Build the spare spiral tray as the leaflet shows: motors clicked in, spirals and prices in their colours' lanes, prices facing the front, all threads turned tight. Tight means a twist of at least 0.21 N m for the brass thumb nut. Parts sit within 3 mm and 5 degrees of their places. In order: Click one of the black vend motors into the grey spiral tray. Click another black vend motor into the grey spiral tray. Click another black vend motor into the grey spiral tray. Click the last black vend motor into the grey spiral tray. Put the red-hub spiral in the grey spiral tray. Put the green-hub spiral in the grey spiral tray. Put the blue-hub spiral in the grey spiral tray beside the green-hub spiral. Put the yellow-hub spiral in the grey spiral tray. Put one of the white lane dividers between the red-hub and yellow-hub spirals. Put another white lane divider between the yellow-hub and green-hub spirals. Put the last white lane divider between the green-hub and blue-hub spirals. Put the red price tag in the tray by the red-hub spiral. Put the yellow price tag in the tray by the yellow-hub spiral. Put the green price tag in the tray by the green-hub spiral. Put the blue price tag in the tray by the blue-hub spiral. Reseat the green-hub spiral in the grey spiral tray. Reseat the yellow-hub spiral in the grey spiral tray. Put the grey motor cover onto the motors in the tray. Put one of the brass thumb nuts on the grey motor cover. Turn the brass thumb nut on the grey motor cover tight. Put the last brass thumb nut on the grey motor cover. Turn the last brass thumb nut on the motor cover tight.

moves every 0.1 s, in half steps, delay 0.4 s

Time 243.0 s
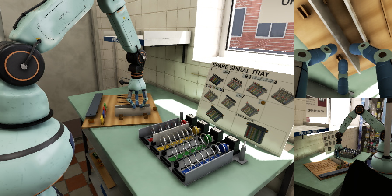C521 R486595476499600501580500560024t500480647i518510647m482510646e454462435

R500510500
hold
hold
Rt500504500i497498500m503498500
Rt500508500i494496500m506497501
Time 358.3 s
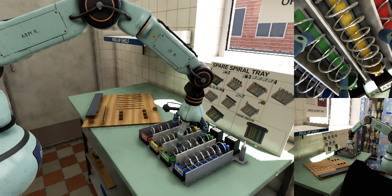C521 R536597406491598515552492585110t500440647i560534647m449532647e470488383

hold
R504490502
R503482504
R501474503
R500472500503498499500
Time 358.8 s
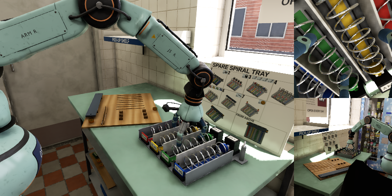C521 R536597405491598515552492585108t500445648i560534647m449534647e470488383

R502476501
R502484501503498499500
R502492501
R502496501
hold
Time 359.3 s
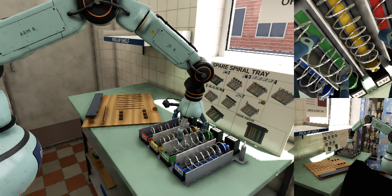C521 R536593406491598515552492585105t500450648i560534647m448535647e469485383

hold
R500502500504500495500
R498508499505502494500
R497512496506502492500
R495514496509502491500
R495512496508504493500
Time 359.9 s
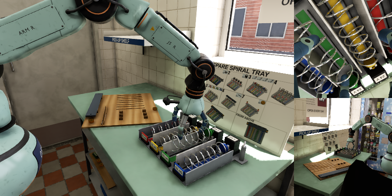C521 R536591406491598516552491585105t500450648i560534647m448535647e468484383

R495508496504504495500
R496504498
R498502499501500498500
R500500500
hold
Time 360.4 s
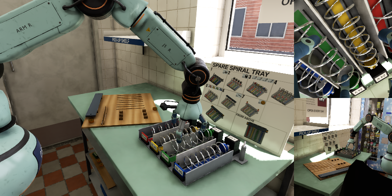C521 R535594405497597523553482583105t500451648i560534647m449536647e468481381

R500500500
R500502500497500501500
R498502499496502503500
R498506499
R500510500
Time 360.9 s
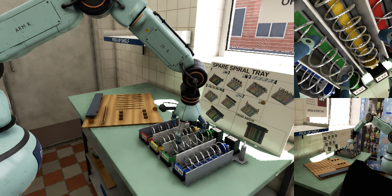C521 R535594405498597524553481582105t500451648i560534647m449536647e467481380

R502510501
R502510501
R502510501
R502510501
R502510501
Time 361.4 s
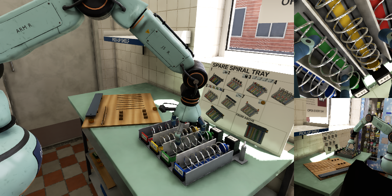C521 R534596405497598522554483582105t500451648i560534647m448536647e468482381

R500510500
R500506500
hold
hold
hold
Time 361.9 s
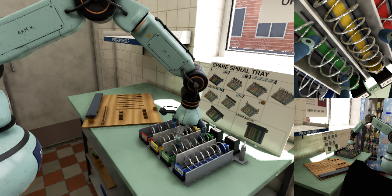C521 R535599405497598522554483582105t500451648i560534647m448536647e469484381

hold
R501498498502500501500
R501498498504500502500
R501500498505500503500
hold
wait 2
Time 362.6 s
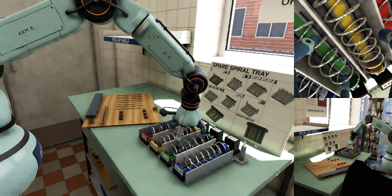C521 R535599405497597522554483582105t500451648i560534647m448536647e469485381

hold
R499500502498498499500
hold
hold
R500500500t500505500m505493501
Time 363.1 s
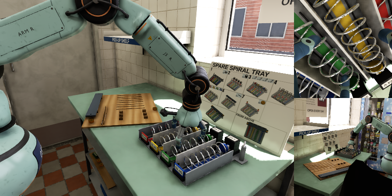C521 R535599405496597525555482582104t500451648i560534647m448536647e470485380

Rt500482498m495503500
Rt500480498m494503500
Rt500480498m494503500
Rt500492498m494502500
Rt500503500m494500500
Rt500507501m494499500
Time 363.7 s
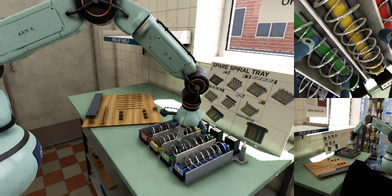C521 R535599405496597524554482582105t500451648i560534647m448536647e469485380

Rt500507501
hold
Rt500502500m499499500
Rt500502500
hold
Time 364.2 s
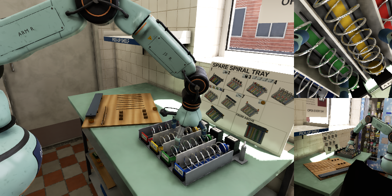C521 R535599405496597524554482582123t500435646i560534647m438539647e469485380

Rt500501500
hold
R501488498
R501476494
R502472492
R501476494t500499500
hold
R500496500
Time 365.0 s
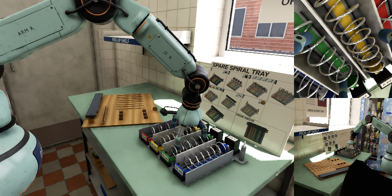C521 R535598405496597524554482582120t500440647i560534647m435537647e469485380

hold
hold
R493490505501500503500t500491500i501501500m504498500
R483480512502498505500
R470478521504496506500
R458484527505494509500
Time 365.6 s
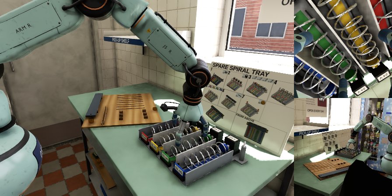C521 R535594404496597524554482582121t500439647i560534647m435537647e468482380

R454490531506494512500
R455496529506494512500
R466504524505496509500
R478508518502496505500
R489508510
